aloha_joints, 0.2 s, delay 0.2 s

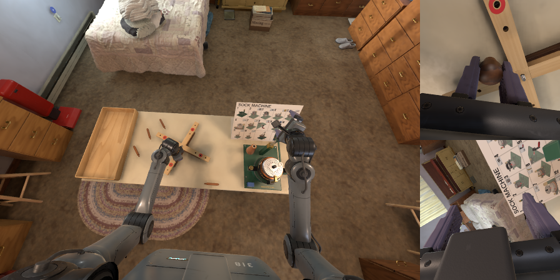R joints -3 13 0 121 2 -66 116, 551 -324 433, 79 -15 -59, -53 31 -79, 94. L joints 2 3 -3 80 -22 -82 -34, 433 220 124, 0 0 -100, 85 52 0, 32. Torso joints 666. Base. Camera 216 4 1013, 36 2 -93, 7 -100 0
[0.044, 0.051, -0.048, 1.400, -0.391, -1.429, -0.586, 0.34, -0.052, 0.228, 0.007, 2.114, 0.043, -1.153, 2.031, 1.00, 0.666, 0.000, 0.000, 0.000]

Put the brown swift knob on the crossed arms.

[0.067, 0.046, -0.047, 1.373, -0.360, -1.427, -0.557, 0.00, -0.050, 0.227, 0.008, 2.113, 0.042, -1.153, 2.031, 1.00, 0.666, 0.000, 0.000, 0.000]
